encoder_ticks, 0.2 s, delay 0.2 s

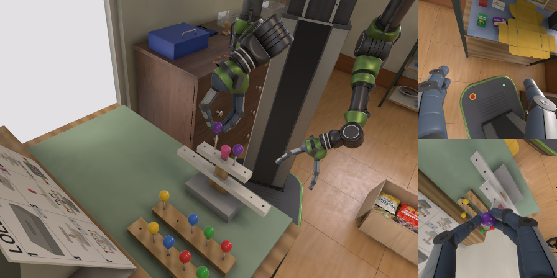R joints -17 0 123 -46 -89 -116, 518 -189 1035, 32 -6 -94, -53 82 -23, 15, tips 0 -17 144, 12 14 146, -12 15 146. L joints 0 -30 85 65 -67 23, 255 83 705, 44 -33 -83, -38 -91 16, 126, tips 0 75 145, 12 -74 147, -12 -74 147. Torso joints 710. Base. Camera 1063 -89 1455, -74 -16 -65, -29 95 10
1850,2044,3449,1522,1035,731,15,0,-17,144,12,14,146,-12,15,146,2048,1705,3014,2793,1284,2310,126,0,75,145,12,-74,147,-12,-74,147,710,0,0,2048

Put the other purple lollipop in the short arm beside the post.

1844,2036,3435,1514,1049,748,0,0,2,136,12,-1,140,-12,0,140,2048,1705,3014,2793,1283,2310,126,0,75,145,12,-74,147,-12,-74,147,710,0,0,2048
